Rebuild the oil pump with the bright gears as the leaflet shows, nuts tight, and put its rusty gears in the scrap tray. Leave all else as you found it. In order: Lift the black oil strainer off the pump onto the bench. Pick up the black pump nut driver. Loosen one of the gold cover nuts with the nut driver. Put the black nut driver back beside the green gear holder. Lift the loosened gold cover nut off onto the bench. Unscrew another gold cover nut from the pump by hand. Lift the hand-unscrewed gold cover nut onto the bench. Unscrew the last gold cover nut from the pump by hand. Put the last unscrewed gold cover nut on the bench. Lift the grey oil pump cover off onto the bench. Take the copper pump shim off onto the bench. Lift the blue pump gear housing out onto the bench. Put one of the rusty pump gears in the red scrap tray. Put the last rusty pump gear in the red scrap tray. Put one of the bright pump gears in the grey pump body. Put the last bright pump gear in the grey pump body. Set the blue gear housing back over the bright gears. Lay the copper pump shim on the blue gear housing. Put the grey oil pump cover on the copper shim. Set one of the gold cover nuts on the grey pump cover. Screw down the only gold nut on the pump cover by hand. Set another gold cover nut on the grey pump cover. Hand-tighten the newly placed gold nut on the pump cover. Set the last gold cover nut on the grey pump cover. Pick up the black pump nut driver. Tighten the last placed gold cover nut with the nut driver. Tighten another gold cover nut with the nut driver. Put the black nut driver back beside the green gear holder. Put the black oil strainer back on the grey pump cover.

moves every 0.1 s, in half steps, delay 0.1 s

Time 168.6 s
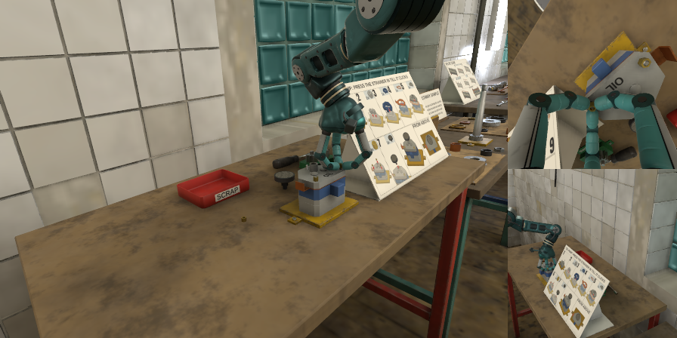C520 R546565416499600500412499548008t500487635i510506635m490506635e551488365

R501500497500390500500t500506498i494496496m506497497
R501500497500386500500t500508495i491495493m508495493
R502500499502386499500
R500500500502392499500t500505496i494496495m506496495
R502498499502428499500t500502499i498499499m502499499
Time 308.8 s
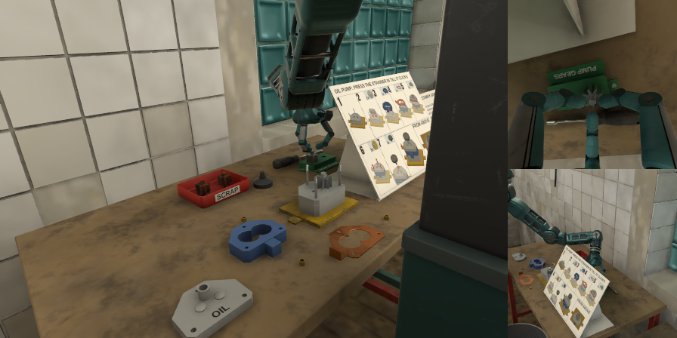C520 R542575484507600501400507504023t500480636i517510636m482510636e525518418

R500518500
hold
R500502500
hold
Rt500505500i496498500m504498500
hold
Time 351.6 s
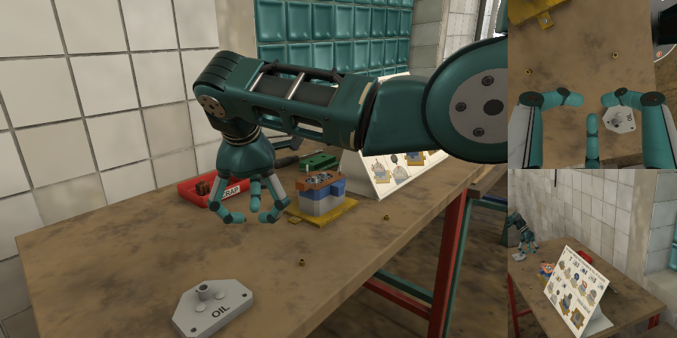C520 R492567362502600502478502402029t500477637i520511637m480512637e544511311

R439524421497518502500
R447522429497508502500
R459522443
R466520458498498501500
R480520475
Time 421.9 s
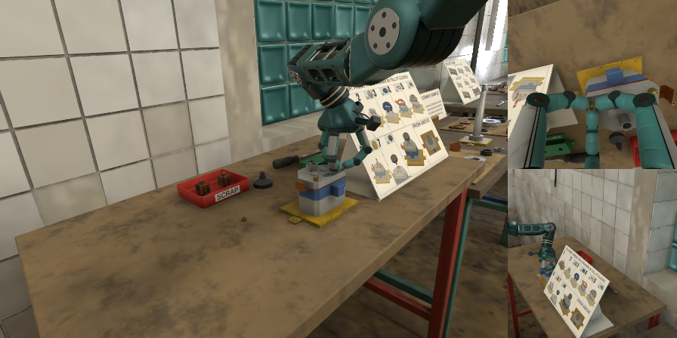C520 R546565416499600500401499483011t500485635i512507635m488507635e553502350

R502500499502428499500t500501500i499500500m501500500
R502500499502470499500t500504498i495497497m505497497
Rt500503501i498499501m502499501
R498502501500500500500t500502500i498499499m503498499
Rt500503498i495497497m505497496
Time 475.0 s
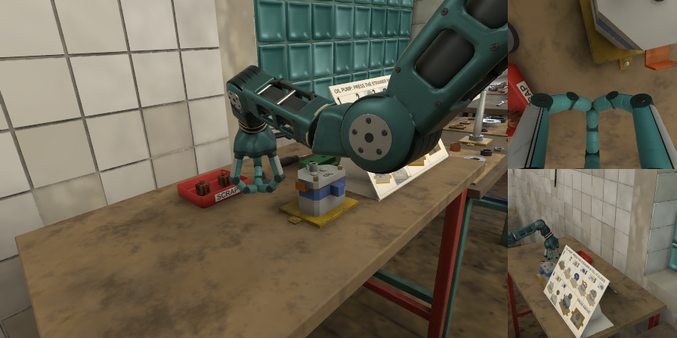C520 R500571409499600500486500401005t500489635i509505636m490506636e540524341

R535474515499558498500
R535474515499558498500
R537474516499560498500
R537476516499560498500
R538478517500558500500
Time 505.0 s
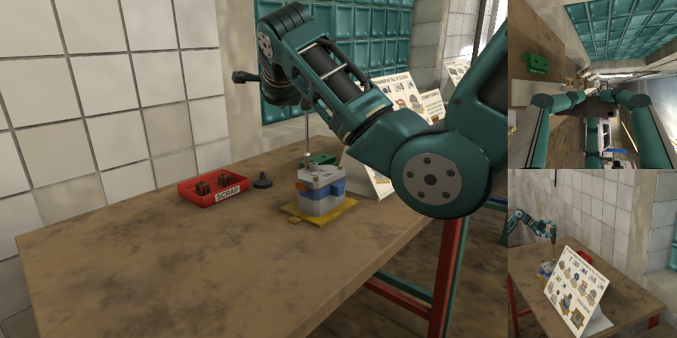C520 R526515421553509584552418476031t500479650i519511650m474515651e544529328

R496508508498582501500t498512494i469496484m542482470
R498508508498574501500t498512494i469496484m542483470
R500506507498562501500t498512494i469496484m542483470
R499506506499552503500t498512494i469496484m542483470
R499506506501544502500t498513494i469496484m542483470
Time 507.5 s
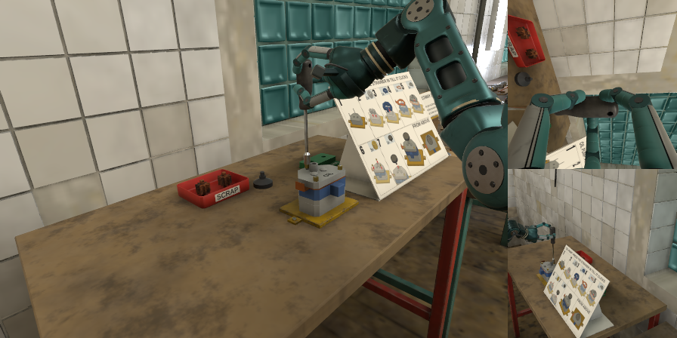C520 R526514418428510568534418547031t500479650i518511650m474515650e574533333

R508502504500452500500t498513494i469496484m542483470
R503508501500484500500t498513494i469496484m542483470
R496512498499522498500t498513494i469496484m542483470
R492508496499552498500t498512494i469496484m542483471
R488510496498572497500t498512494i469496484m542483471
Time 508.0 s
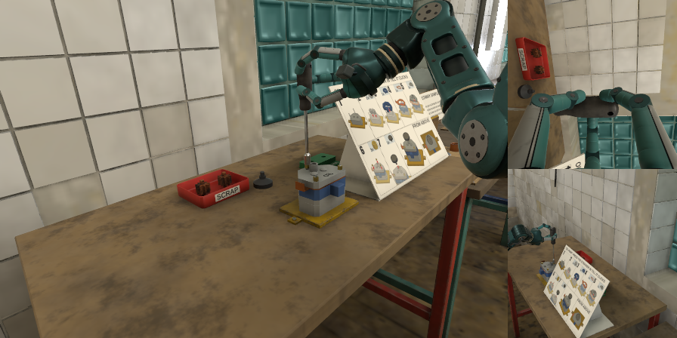C520 R526515418424509565531418548031t500479650i519511650m475515650e575532335

R488510501499584498500t498512494i469496484m542483471
R489510505497590499500t498512495i469496484m542483471
R491510504497590499500t498512495i469496484m542483471
R492510506497590499500t498512495i469496484m542483471
R492510506498590501500t498512494i469496484m542483471
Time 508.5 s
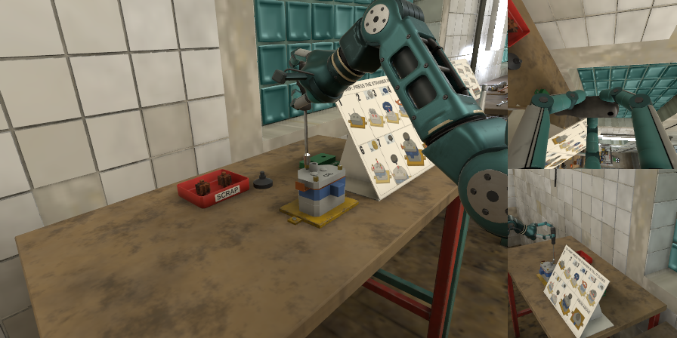C520 R525515420488510599555418515031t500479650i519511650m475515650e564537320

R493510507498590501500t498512494i469496484m542483471
R493510507500590500500t498512494i469496484m542483471
R494508509500592500500t498512494i469496483m542483470
R494508509498590501500t498512495i469496484m542483471
R494508509498584501500t498512495i469496484m542483471
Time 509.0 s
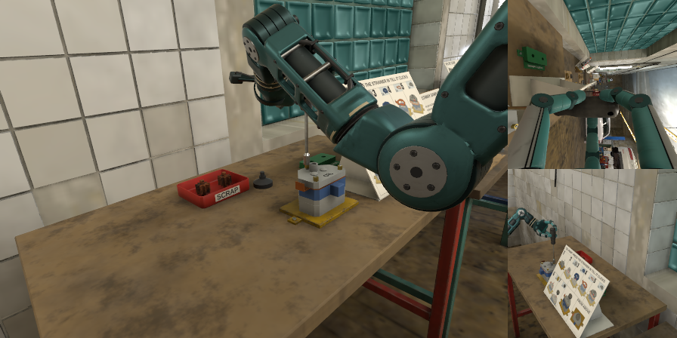C520 R526515421561509579550419471031t500479650i519511650m475515650e541527331

R498508508498576501500t498512495i469496484m542483471
R500508507498568501500t498512494i469496483m542483470
R502508506498556501500t498512494i469496483m542483470
R501508504500546500500t498512494i469496483m542483470
R501506504500542500500t498512495i469496484m542483471
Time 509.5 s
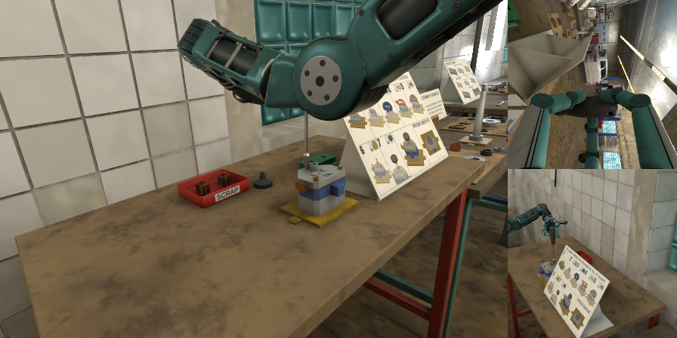C520 R527515422593509535527418449031t500479650i519511650m475515650e524505347

R502506503499530503500t498512495i469496484m542483471
R501506502499514503500t498512494i469496483m542483470
Rt498512494i469496483m542483470
Rt498512494i469496483m542483470
Rt498512495i469496484m542483471
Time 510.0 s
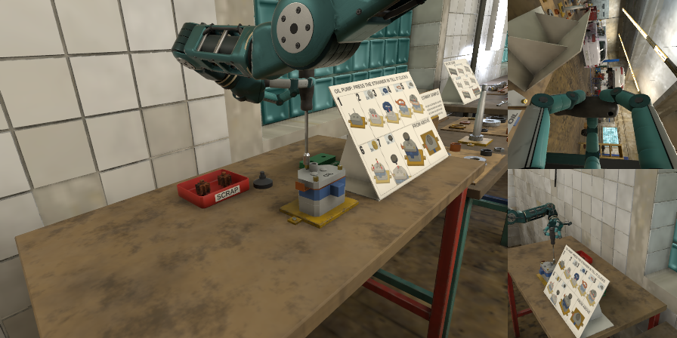C520 R527515422597509523521419446031t500479650i519511650m475515650e521495352

R498500501500496500500t498512495i469496484m542483471
R497494499500494500500t498512494i469496483m542483470
R497492499500494500500t498512494i469496484m542483471
R499492498t498512494i469496484m542483471
Rt498512495i469496484m542483471
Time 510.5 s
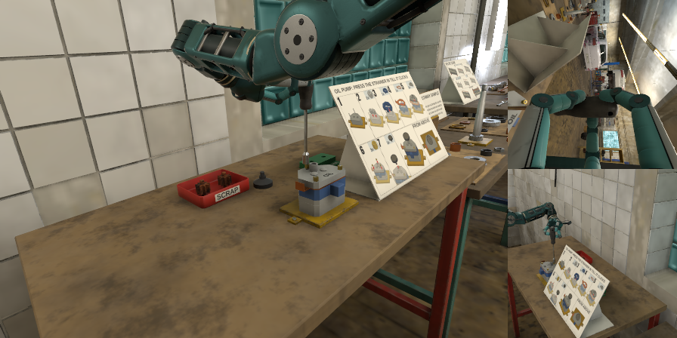C520 R527514422596510526523418447031t500479650i518511650m474515650e522498351

Rt498512495i469496484m542483471
Rt498512495i469496484m542483471
R499500498500484500500t498512494i469496484m542483471
R498500497500466500500t498513494i469496484m542483471
R499502491501454497500t498513494i469496484m542484471
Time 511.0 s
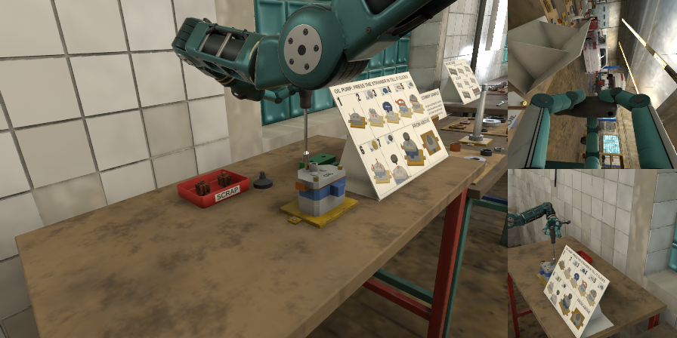C520 R526514422592510537529418450031t500479650i518511650m474515650e525505346

R500498490501444497500t498512494i469496484m542484471
R503498491502436499500t498512494i469496484m542484471
R503498491502428499500t498512494i469496484m542484471
R506498491502420499500t498512495i469496484m542484471
R508498490502414499500t498512495i469496484m542484471
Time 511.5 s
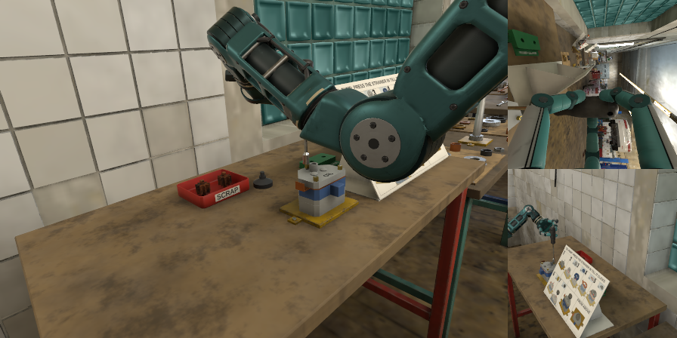C520 R525514421556509582551418474031t500479650i518511650m474515650e543528329

R510498490502412499500t498512495i469496484m542484471
R510498490502412499500t498512494i469496484m542484471
R510496493500414500500t498513494i469496484m542484471
R509498496500412500500t498513494i469496484m542484471
R509498499500412500500t498512494i469496484m542484471
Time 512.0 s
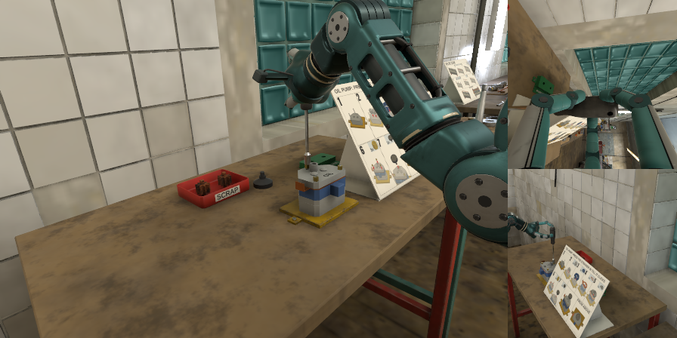C520 R526514419483510598555418517031t500479650i518511650m474515650e565537320

R510498500501412502500t498512494i469496484m542484471
R511498502501412502500t498512494i469496484m542484471
R512498504500414500500t498512495i469496484m542484471
R513498505500420500500t498512495i469496484m542484471
R509500506500438500500t498512495i469496484m542484471
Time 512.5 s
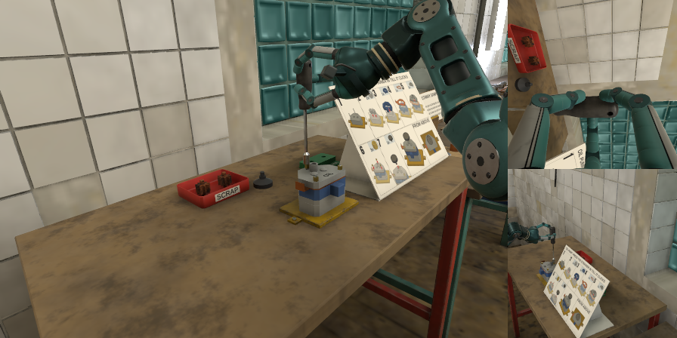C520 R526514418421508560529418550031t500479650i518511650m474515650e576531337

R505506504t498512494i469496484m542484471
R497510499499506498500t498512494i469496484m542484471
R492510496499540498500t498512494i469496484m542484471
R488508493499566498500t498512495i469496484m542484471
R488508496499582498500t498512495i469496484m542484471
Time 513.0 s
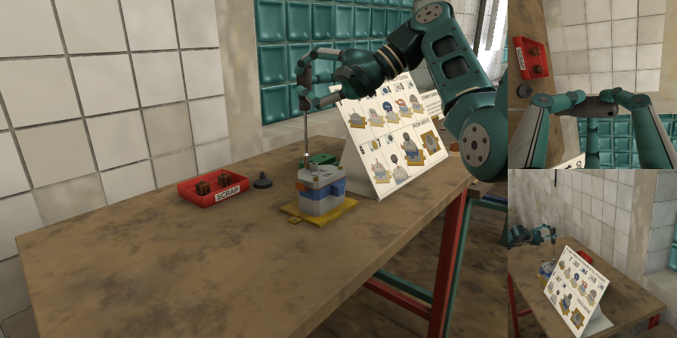C520 R526515418427508568534418546031t500479650i519511650m474515650e574533333

R488508501497590499500t498512495i469496484m542484471
R489508502497592499500t498512495i469496484m542484471
R491508504497592499500t498512494i469496483m542484471
R491508504498592501500t498512494i469495483m542484471
R490508507498592501500t498512494i469495484m542484471
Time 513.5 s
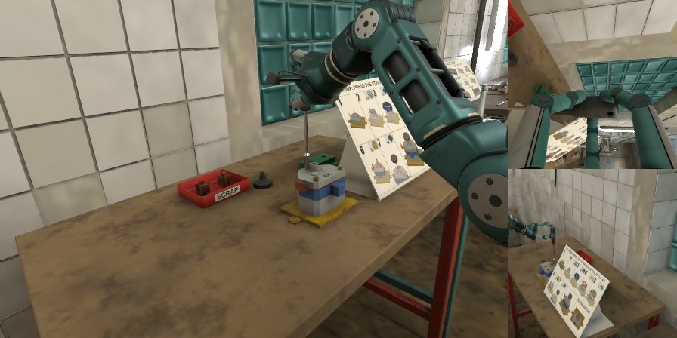C520 R525515420496509600556418510031t500479650i519511650m474515650e563537319

R491508508500592500500t498512495i469495484m542484471
R492508510500590500500t498512495i469495484m542484471
R492508510498590501500t498512494i469495483m542484471
R494506509498588501500t498512494i469495483m542484471
R496506508498580501500t498512494i469495483m542484471
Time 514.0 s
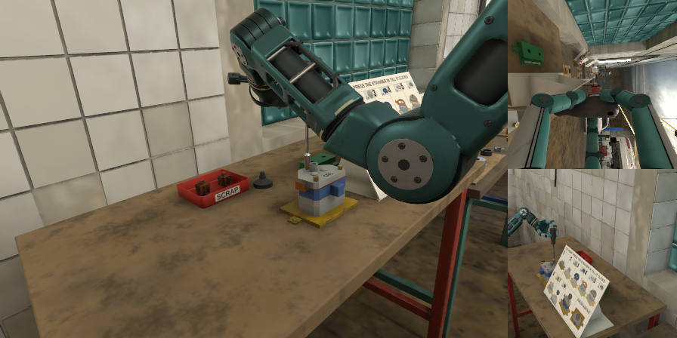C520 R526515421567508574547418467031t500479650i519511650m474515650e539525332

R498506508500572500500t498512494i469495483m542484471
R500506507500560500500t498512494i469495483m542484471
R501506504499548503500t498512494i469495483m542484471
R501506504499542503500t498512494i469495483m542484471
R501504504499536503500t498512494i469495483m542484471
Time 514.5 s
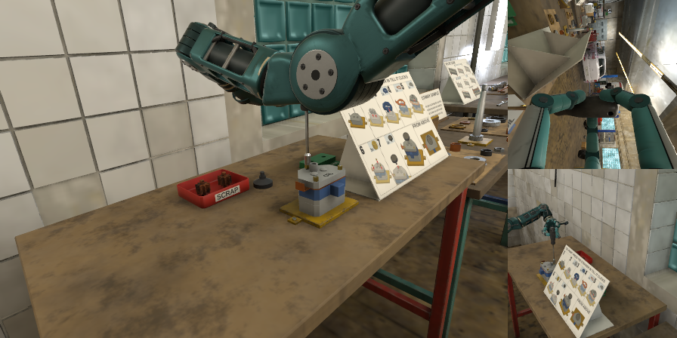C520 R527515422594508533525418448031t500479650i519511650m474515650e523503348

R499498503t498512494i469495483m542484471
R497492499501498502500t498512494i469495483m542484471
R498492497500476500500t498512495i469495484m542484471
R500494493500462500500t498512495i469496484m542484471
R502496489500454500500t498512495i469496484m542484471
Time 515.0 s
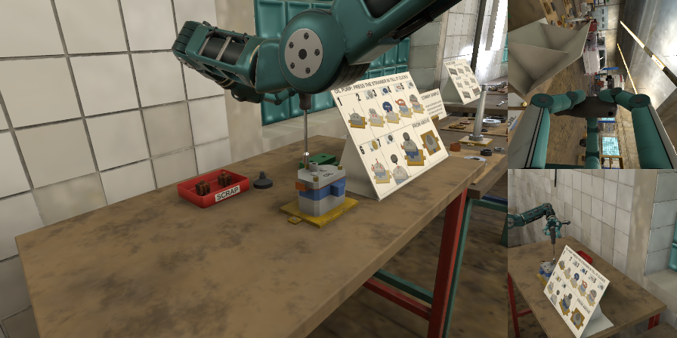C520 R526514422592509538528418450031t500479650i518511650m474515650e525506346

R500496490500446500500t498512494i469496483m542484471
R502498492500436500500t498512494i469496483m542484471
R502500492502426499500t498512494i469496483m542484471
R506498491502420499500t498512495i469496484m542484471
R508496490502416499500t498512495i469496484m542484471
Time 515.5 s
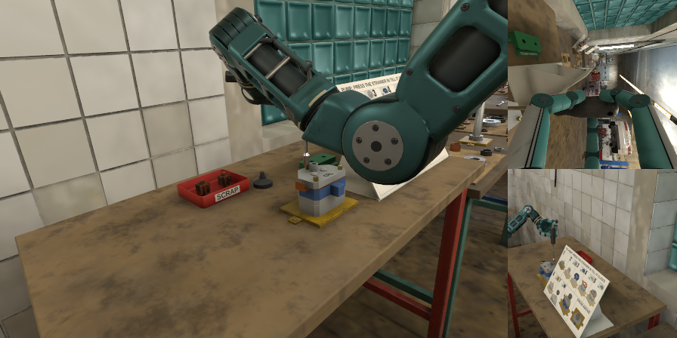C520 R525514421555509583552418475031t500479650i518511650m474515650e543529329

R510496490500412500500t498512495i469496484m542484471
R510498490500412500500t498512494i469496483m542484471
R510498493503412501500t498512494i469496483m542484471
R509498496503412501500t498512494i469496484m542484471
R511496498500412500500t498512494i469496484m542484471
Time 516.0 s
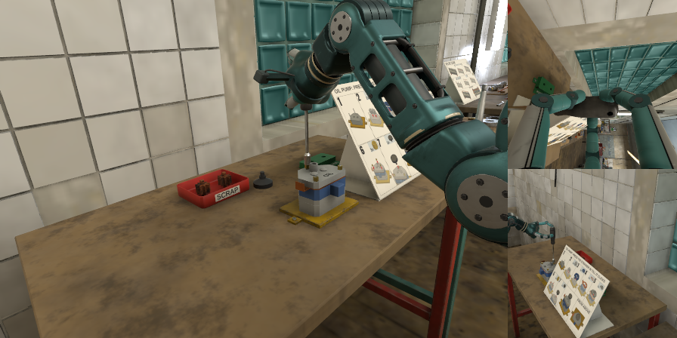C520 R526514419481509598555418518031t500479650i518511650m474515650e565537319

R510496500500412500500t498512495i469496484m542484471
R512498504500410500500t498512495i469496484m542484471
R512500507500414500500t498512494i469496483m542484471
R512498507500422500500t498512494i469496483m542484471
R508500504500442500500t498512494i469496484m542484471
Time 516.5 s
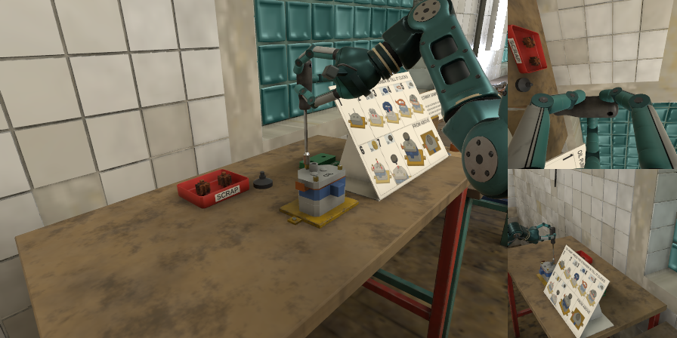C520 R526514418420508559528418550031t500479650i518511650m474515650e576531337

R506506501t498512495i469496484m542484471
R498510497499510498500t498512495i469496484m542484471
R492508496499544498500t498512495i469496484m542484471
R488508496499568498500t498512494i469495483m542484471
R487508499499582498500t498512494i469495483m542484471
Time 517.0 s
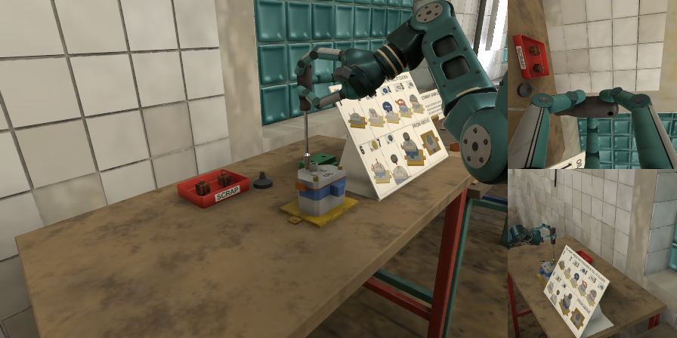C520 R526515418428508569534418546031t500479650i518511650m474515650e574533332

R487508502497590499500t498512494i469495483m542484471
R488508503498592501500t498512494i469495483m542484471
R491508504498592501500t498512494i469495483m542484471
R491508504500592500500t498512495i469495483m542484471
R492508506500592500500t498512495i469495483m542484471
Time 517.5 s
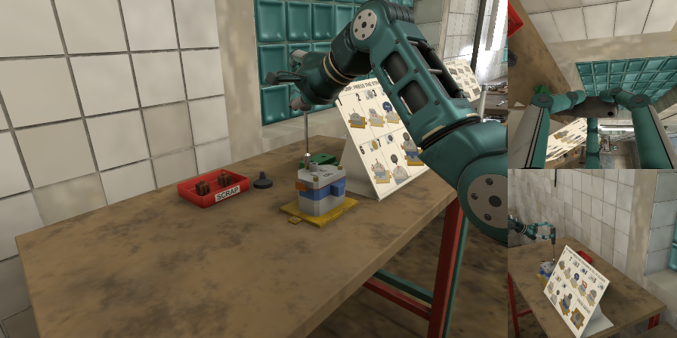C520 R525515420497508600557418508031t500479650i519511650m474515650e562537319

R491508508498590501500t498512495i469495483m542484471
R492508510498592501500t498512494i469495483m542484471
R492508510498592501500t498512494i469495483m542484471
R494506509500586500500t498512494i469495483m542484471
R496506508500578500500t498512495i469495483m542484471
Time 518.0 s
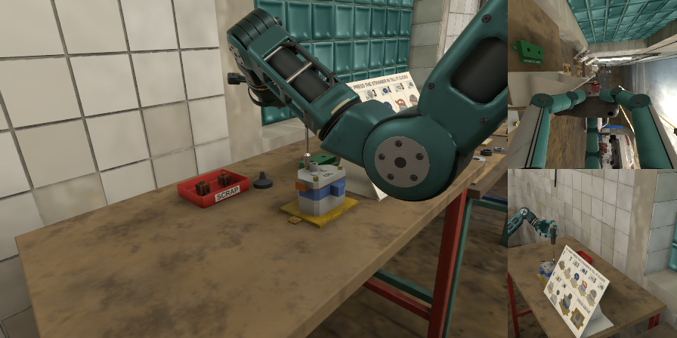C520 R526515421568508573546418466031t500479650i519511650m474515650e538524333

R498506508500570500500t498512495i469495483m542484471
R500506507499560503500t498512495i469495483m542484471
R502506506499548503500t498512494i469495483m542484471
R501506504499542503500t498512494i469495483m542484471
R501506504500536500500t498512494i469495483m542484471
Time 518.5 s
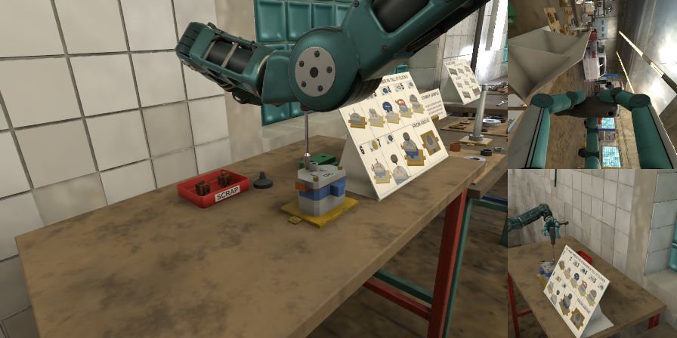C520 R527515422594508532525418448031t500479650i519511650m474515650e523502348

R501504502500522500500t498512495i469495483m542484471
Rt498512495i469495483m542484471
Rt498512495i469495483m542484471
Rt498512494i469495483m542484471
Rt498512494i469495483m542484471
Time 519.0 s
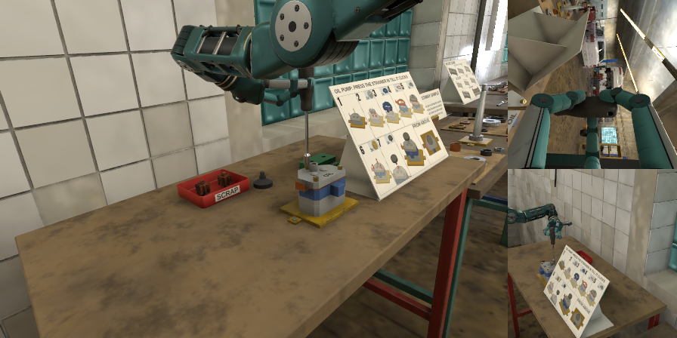C520 R527515422597508523519418446031t500479650i518511650m474515650e521494352

R498496501500496500500t498512494i469495483m542484471
R498490501500492500500t498512494i469495483m542484471
Rt498512494i469495483m542484471
Rt498512494i469495483m542484471
Rt498512495i469495483m542484471
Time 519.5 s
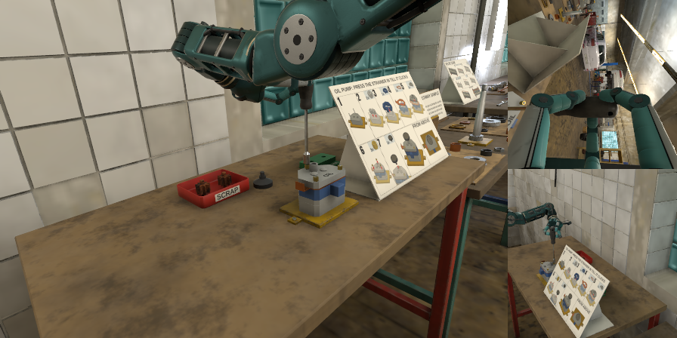C520 R527514422596508526521418447031t500479650i518511650m474515650e522498351

Rt498512495i469495483m542484471
R499500498500494500500t498512495i469495483m542484471
R498500497500478500500t498512494i469495483m542484471
R498500494501464502500t498512494i469495483m542484471
R502498492501454502500t498512494i469495483m542484471
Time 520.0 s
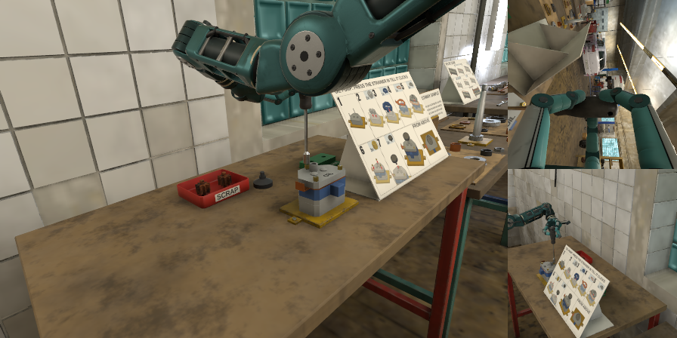C520 R526514422592509539529418450031t500479650i518511650m474515650e525507345

R503498491500444500500t498512494i469495483m542484471
R502500489501436497500t498512494i469495483m542484471
R503500491502426499500t498512495i469495484m542484471
R506498491502418499500t498512495i469495483m542484471
R508498490500414500500t498512495i469495483m542484471
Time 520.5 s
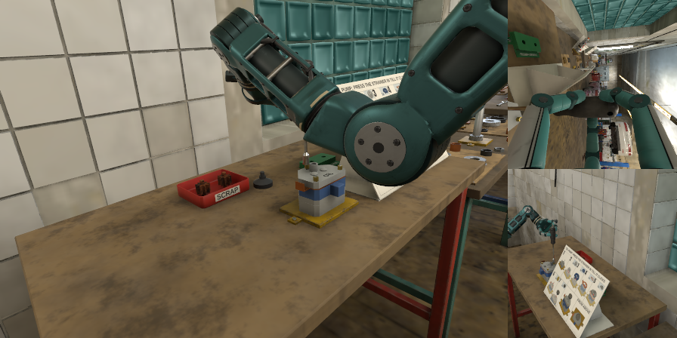C520 R525514421554509584552418475031t500479650i518511650m474515650e544529328

R510496490502412499500t498512494i469495483m542484471
R510496493502412499500t498512494i469495483m542484471
R510498493502412499500t498512494i469495483m542484471
R509498496500412500500t498512494i469495483m542484471
R511498498500412500500t498512494i469496483m542484471
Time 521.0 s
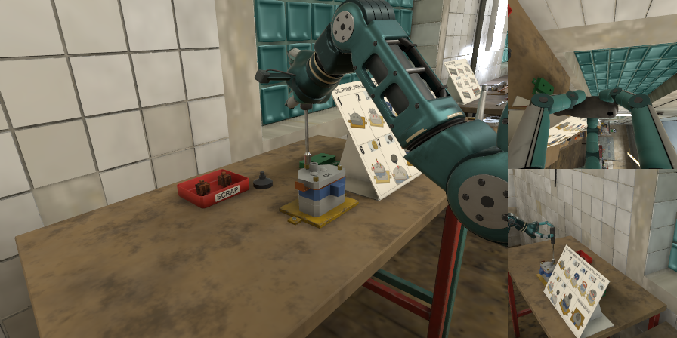C520 R526514419480509598555418519031t500479650i518510650m474515650e566537320

R510498500501412502500t498512495i469496484m542484471
R509498503500410500500t498512495i469496484m542484471
R512498504500414500500t498512495i469495484m542484471
R512498507500422500500t498512494i469495483m542484471
R509502506500446500500t498512494i469495483m542484471
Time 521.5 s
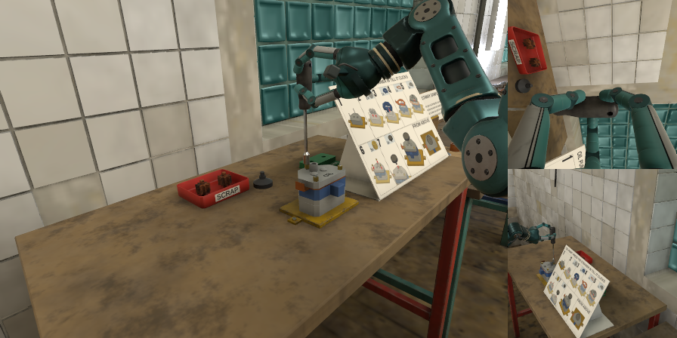C520 R526514418419508558528418551031t500479650i518510650m474515650e576531338

R504506502t498512494i469496483m542484471
R496510498499514498500t498512494i469496483m542484471
R491508494499546498500t498512495i469496484m542484471
R488506493499570498500t498512495i469495483m542484471
R488508496499584498500t498512495i469495483m542484471
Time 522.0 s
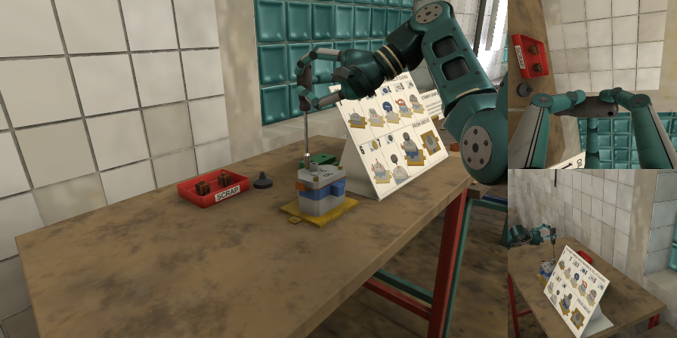C520 R526515418429508570535418545031t500479650i518511650m474515650e574534332

R487508502497590499500t498512494i469495483m542484471
R488508503498592501500t498512494i469495483m542484471
R491508504498592501500t498512494i469495483m542484471
R491508504498592501500t498512495i469495483m542484471
R490506507498590501500t498512495i469495483m542484471
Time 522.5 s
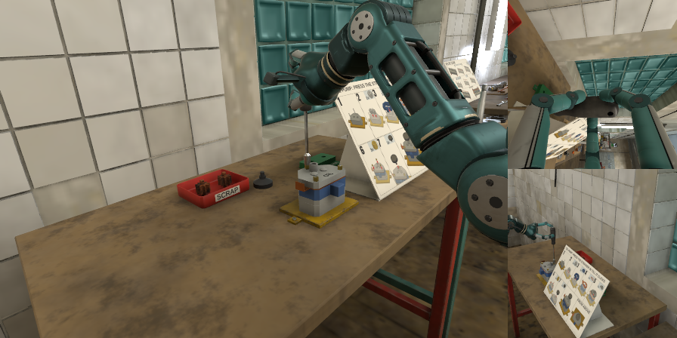C520 R525515420499508600557418508031t500479650i518511650m474515650e562537319

R491506508500592500500t498512495i469495483m542484471
R492506510500592500500t498512494i469495483m542484471
R492506510500592500500t498512494i469495483m542484471
R494506509498586501500t498512494i469495483m542484471
R496506508498576501500t498511495i469495483m542484471
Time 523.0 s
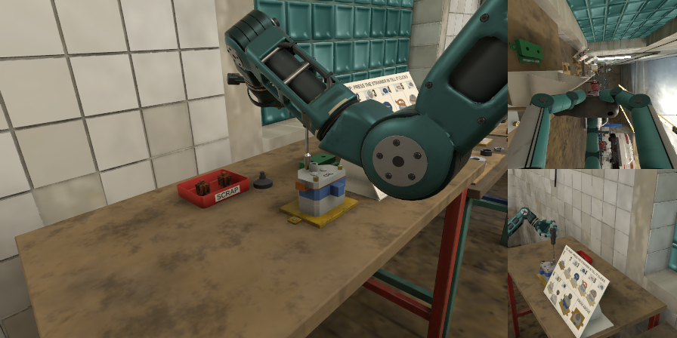C520 R526515421569508572546418465031t500479650i518511650m474515650e537524333

R498506508501568502500t498511495i469495483m542484471
R500504507501558502500t498512495i469495483m542484471
R502504506501548502500t498512495i469495483m542484471
R501504504499542503500t498512495i469495483m542484471
R502502503499534503500t498512494i469495483m542484471
